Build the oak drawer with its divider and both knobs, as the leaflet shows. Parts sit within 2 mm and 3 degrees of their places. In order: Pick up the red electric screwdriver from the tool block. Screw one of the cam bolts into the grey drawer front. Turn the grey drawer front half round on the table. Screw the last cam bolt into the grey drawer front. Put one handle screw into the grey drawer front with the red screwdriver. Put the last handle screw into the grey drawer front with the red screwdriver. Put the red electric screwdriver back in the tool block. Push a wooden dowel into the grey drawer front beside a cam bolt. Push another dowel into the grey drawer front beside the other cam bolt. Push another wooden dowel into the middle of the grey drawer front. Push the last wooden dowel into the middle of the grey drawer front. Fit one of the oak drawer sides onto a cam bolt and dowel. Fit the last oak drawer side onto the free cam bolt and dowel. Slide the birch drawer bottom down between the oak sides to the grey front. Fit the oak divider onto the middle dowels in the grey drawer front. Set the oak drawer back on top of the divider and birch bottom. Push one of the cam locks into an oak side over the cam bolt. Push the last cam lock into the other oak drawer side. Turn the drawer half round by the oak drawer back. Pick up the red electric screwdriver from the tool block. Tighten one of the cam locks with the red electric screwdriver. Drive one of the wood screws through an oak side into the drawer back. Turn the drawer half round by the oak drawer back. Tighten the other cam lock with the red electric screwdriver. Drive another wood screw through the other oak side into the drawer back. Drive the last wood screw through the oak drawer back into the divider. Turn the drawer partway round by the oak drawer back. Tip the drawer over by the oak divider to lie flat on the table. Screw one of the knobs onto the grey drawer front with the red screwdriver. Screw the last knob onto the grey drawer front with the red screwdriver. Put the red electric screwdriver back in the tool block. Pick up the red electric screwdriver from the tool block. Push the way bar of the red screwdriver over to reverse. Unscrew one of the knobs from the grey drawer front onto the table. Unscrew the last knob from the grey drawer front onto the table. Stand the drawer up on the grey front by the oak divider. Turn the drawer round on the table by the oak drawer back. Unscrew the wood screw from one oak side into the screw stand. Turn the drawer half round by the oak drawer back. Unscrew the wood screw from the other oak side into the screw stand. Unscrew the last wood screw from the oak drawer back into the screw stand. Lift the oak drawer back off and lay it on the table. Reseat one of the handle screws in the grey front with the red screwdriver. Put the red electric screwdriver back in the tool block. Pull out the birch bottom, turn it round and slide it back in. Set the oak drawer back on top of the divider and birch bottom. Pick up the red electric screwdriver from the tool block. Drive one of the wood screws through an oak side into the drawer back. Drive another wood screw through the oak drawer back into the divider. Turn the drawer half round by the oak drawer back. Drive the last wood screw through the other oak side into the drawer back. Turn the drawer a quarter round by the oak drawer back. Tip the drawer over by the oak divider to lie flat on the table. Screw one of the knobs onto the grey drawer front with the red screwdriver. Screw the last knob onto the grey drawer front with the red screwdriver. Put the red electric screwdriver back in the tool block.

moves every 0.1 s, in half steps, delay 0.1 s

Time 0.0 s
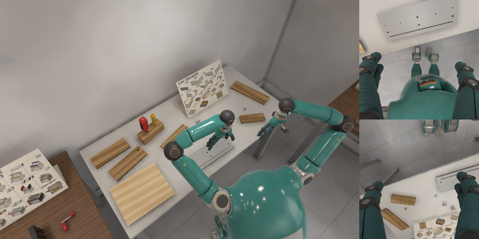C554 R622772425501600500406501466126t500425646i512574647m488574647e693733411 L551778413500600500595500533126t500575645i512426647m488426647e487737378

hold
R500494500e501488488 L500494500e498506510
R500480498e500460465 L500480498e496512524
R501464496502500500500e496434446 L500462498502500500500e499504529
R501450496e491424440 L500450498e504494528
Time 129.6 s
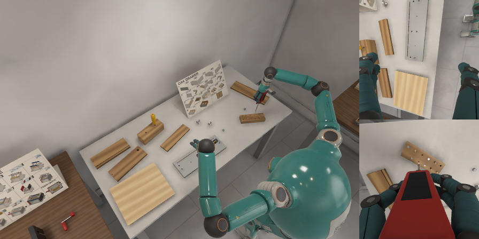C554 R631797512499600501420500439035t500473644i512525646m488526646e700748484 L523768391501593536559529424126t500580643i512421644m488421644e528736298

hold
hold
B501503500
B502507500
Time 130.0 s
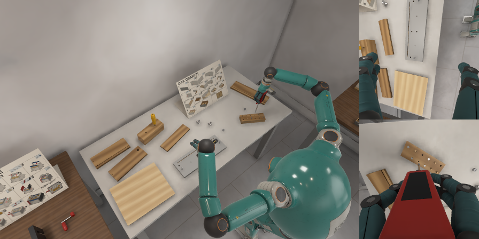C554 R631797512499600501420500439035t500473644i512525646m488526646e700748484 L523768391501593536559529424126t500580643i512421644m488421644e528736298

B504513500
B506518500
B507522500
B508526500
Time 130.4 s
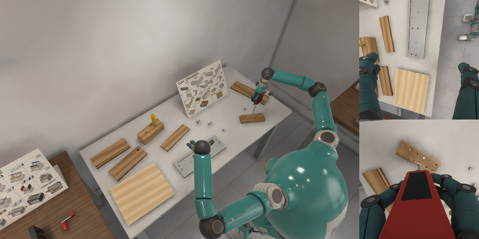C554 R625797510499600501420500439035t500473644i512525646m488526646e695748483 L517768389501593536559529424126t500580643i512421644m488421644e523736296

B509529500
B510533500
B511535500
B512537500
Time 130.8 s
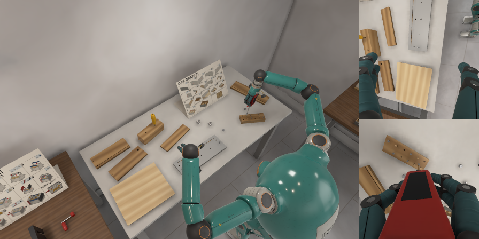C554 R614797506499600501420500439035t500473644i512525646m488526646e683748478 L506768385501593536559529424126t500580643i512421644m488421644e511736292

B512537500
B511537500
B511536500
B511535500
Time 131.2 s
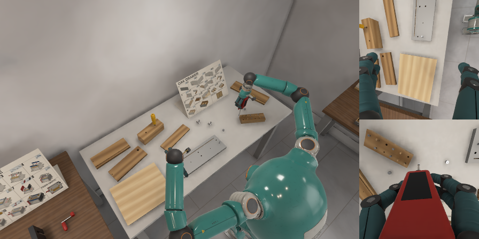C554 R598797500499600501420500439035t500473644i512525646m488526646e667748473 L490768379502593536559529424126t500580643i512421644m488421644e495736286

B511533500
R500498500 B509529500
B508526500
B507522500
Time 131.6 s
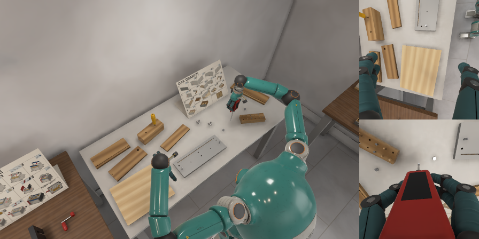C554 R582797495499600501420500439035t500473644i512525646m488526646e653748468 L474768373502593536559528424126t500580643i512421644m488421644e481736281

B506518500
B504512500
B502507500
hold
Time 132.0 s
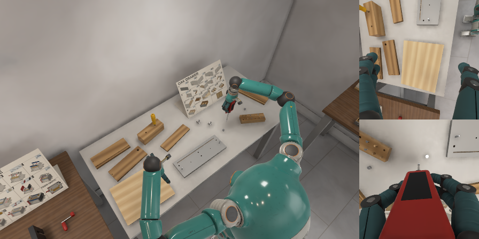C554 R575797492499600501420500439035t500473644i512525646m488526646e645748465 L467768371502593536559528424126t500580643i512421644m488421644e473736279

hold
hold
hold
hold
hold
